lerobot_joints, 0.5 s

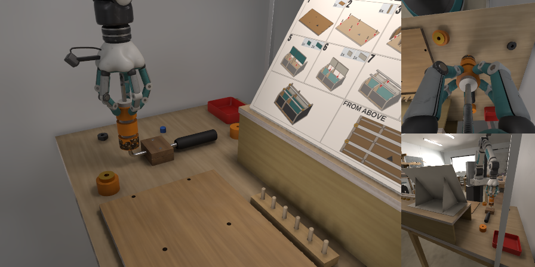R joints 14 26 108 0 46 0, 555 -120 156, 0 0 -100, 97 -24 0, 40, tips 0 -27 146, 27 -9 146, 16 23 146, -17 23 146, -27 -8 146. Torso joints 672. Base. Camera -90 -503 455, 85 26 -45, 29 -96 0
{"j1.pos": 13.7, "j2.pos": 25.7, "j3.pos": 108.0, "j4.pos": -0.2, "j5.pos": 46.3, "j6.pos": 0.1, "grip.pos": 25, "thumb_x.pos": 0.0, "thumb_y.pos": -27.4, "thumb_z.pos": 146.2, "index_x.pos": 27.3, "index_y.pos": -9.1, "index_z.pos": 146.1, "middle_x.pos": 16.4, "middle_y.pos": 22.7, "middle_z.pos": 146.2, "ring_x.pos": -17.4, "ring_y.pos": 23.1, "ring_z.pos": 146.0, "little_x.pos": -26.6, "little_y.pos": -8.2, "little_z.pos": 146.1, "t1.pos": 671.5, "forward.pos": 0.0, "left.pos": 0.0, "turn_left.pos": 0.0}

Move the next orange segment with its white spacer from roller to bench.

{"j1.pos": 13.8, "j2.pos": 20.7, "j3.pos": 106.4, "j4.pos": -0.2, "j5.pos": 52.9, "j6.pos": 0.0, "grip.pos": 16, "thumb_x.pos": 0.0, "thumb_y.pos": -16.9, "thumb_z.pos": 142.0, "index_x.pos": 12.0, "index_y.pos": -3.4, "index_z.pos": 139.6, "middle_x.pos": 7.9, "middle_y.pos": 10.2, "middle_z.pos": 139.4, "ring_x.pos": -8.0, "ring_y.pos": 10.3, "ring_z.pos": 139.5, "little_x.pos": -12.4, "little_y.pos": -3.8, "little_z.pos": 139.4, "t1.pos": 671.6, "forward.pos": 0.0, "left.pos": 0.0, "turn_left.pos": 0.0}
